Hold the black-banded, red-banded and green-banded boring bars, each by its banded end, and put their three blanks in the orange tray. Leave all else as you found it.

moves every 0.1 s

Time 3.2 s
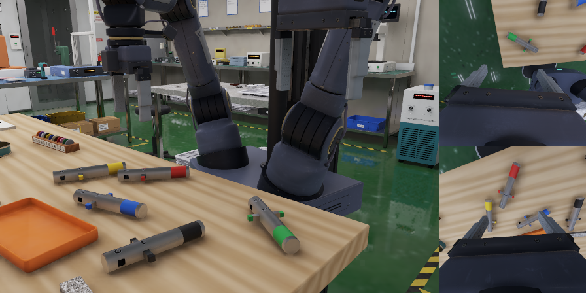C515 R462533425500600500559500419110e477472502 L537516373500600500441500581110e579467439

R500499501500500500460 L500499501500500500460
R501500499499502499460 L499500501500500500460
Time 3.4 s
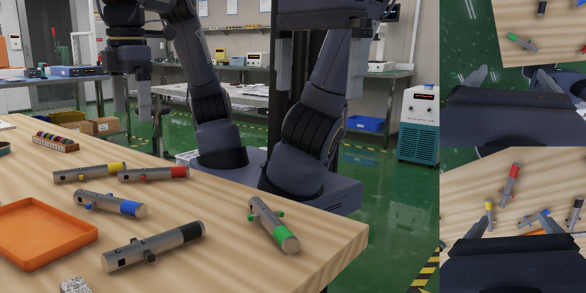C515 R461533425500600500559500419110e477472501 L537516373500600500441500581110e579467438

R502502496498504499460 L498501501500500500460
R502504490497508498500 L495504502500500500460
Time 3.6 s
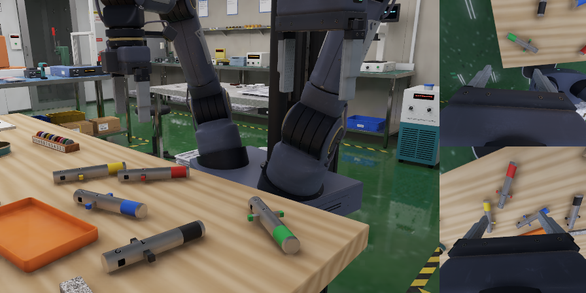C515 R462533423501600498555498417108e477473501 L536516373500600500441500581086e579467438

R503506484496513496500 L492506501500500500460
R504508480495516494460 L489509500500500500461
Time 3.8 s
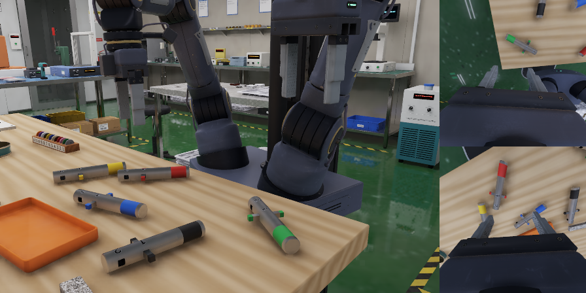C515 R463535419504600495545493411079e477474499 L534518373500600500441500581057e579467437

R504508479494517494460 L486512500
R504508479495518494460 L484514501
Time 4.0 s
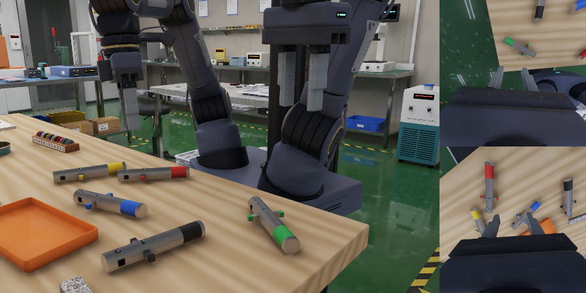C515 R463537414508599490533488406050e476475497 L531521373500600500441500581039e578467436

R504508478495518493469 L482515500
R504508478495517492500 L481516500499499500500
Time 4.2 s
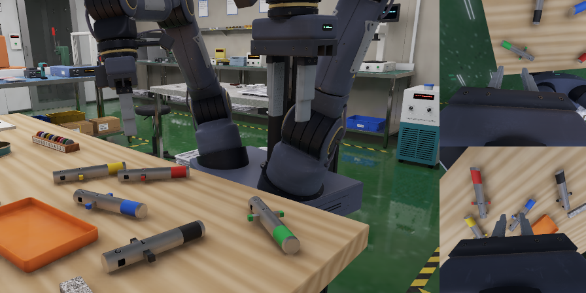C515 R464538410511599487523485404028e476477494 L528524373500600500441500581039e577467434

R504508478495517492500 L480516500
R504508479496517492500 L480516500
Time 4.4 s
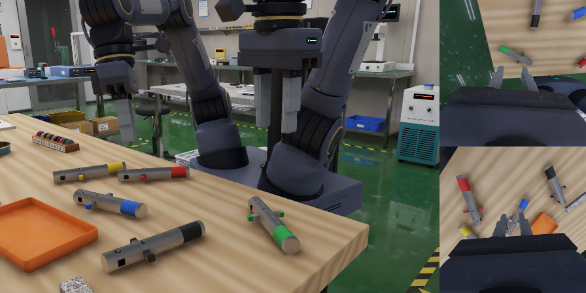C515 R465541404515597481506480402026e475478492 L522529372501600500440501580039e575467432

R505507479496517492500 L481516500
R504507478496517491500 L481517500
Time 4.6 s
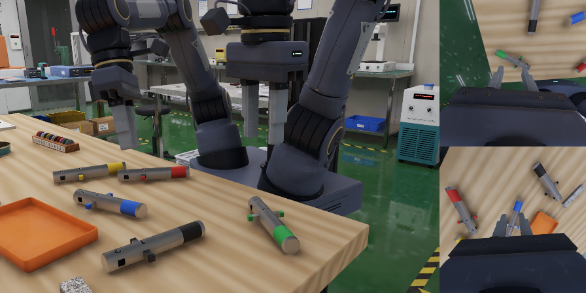C515 R466543399519595476492477403026e475480489 L518533372500600500440500580039e573468429

R504507479497517491500 L481516500
R504508479497516490500 L480516500
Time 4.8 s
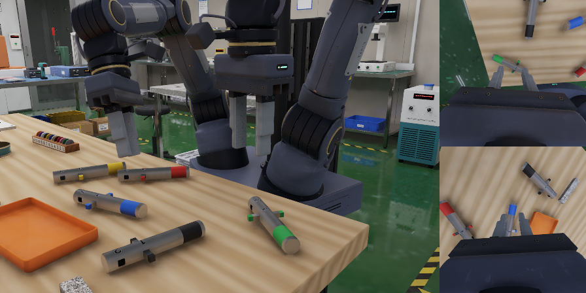C515 R467545394522593472478477405026e474482487 L514536372501600500440500580039e571468426

R504508479497516490500 L481516500500499501500
R504508478498516490500 L481516500
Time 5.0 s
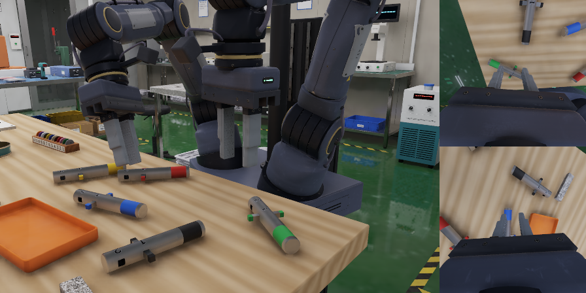C515 R467547389526591467464477409026e473485484 L510540372500600500440500580039e568469424

R504506479498515489500 L481516499
R504507479498515488500 L480516500
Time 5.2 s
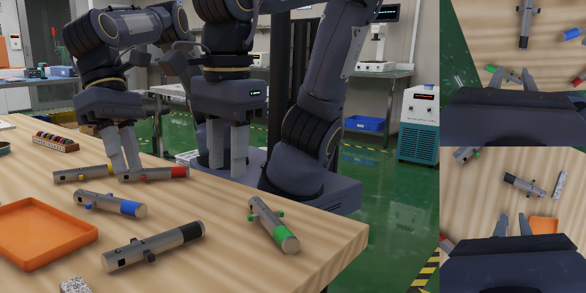C515 R468548385528589464455479413026e473487481 L506543371500600500440500580039e566469421

R504507479498516489500 L480516500
R505507479499515488500 L482515500
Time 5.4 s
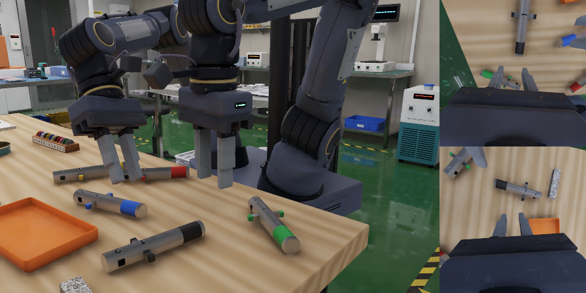C515 R469550379532585459441484421026e472490479 L501548371500600500440500580039e563470418

R505507478499515488500 L484514500
R504507479499514488500 L485512500
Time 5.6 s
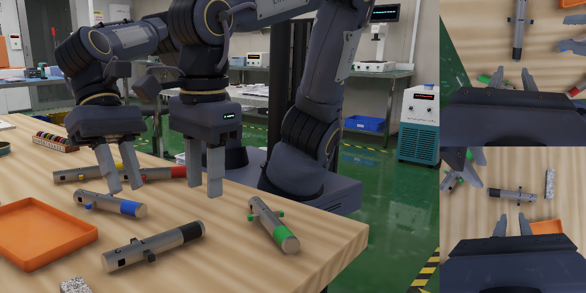C515 R470552374535582455431489428026e471493476 L497551371500600500440500580039e560471416

R504506480500513487500 L488509500
R502505484500511490500 L492506501500499500500
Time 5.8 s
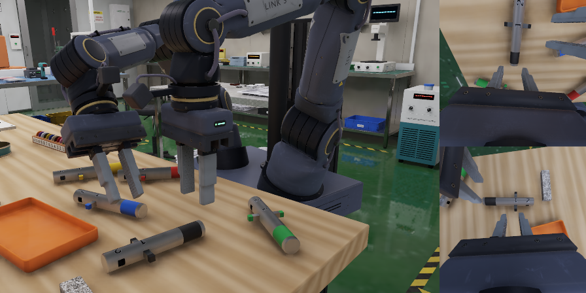C515 R471553369538579452424497435026e470497473 L495553370500600500440500580039e558472414

R502504489499508493500 L495504501
R502500495499504496500 L497502501
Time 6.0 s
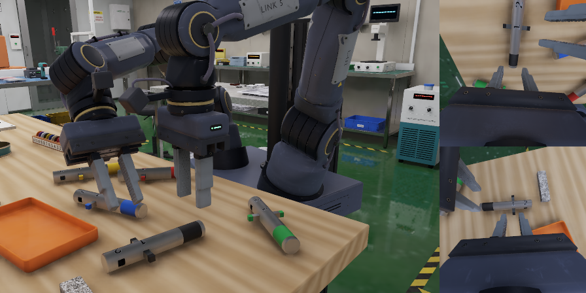C515 R471554367539577449421500439026e470499472 L494554370500600500439500579039e557473413

R501500499
R500499501500501500500
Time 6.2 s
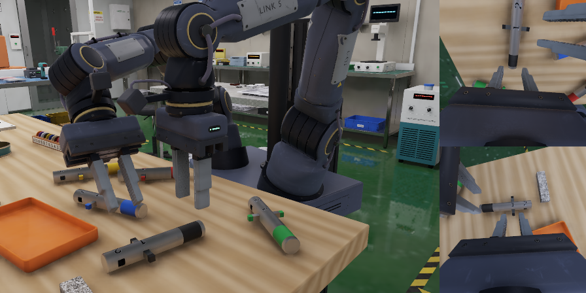C515 R471554367539577449421500439026e470499472 L494554370500600500439500579039e556473413

hold
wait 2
L501498502
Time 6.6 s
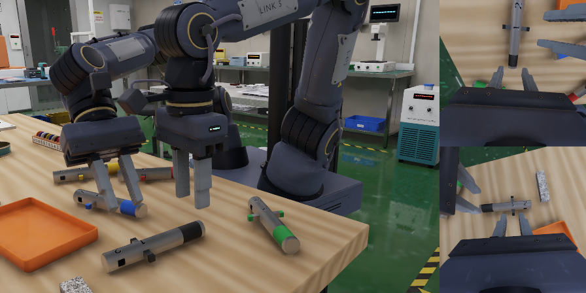C515 R471554367539577449420500440026e470499472 L494554370500600500439500579039e556473413

R501499502 L501498503
hold
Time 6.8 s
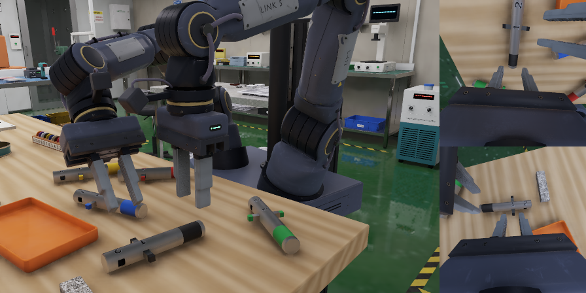C515 R471554367539577449420500440026e470499472 L494554370500600500439500579039e556473413

R500498502
hold
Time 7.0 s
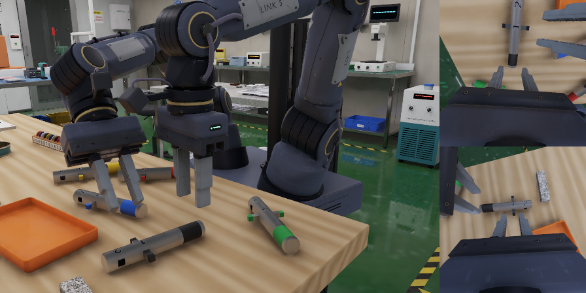C515 R471554367539577449420500440026e470499472 L494554371500600500439500579039e556473413

hold
R503509498 L500510501
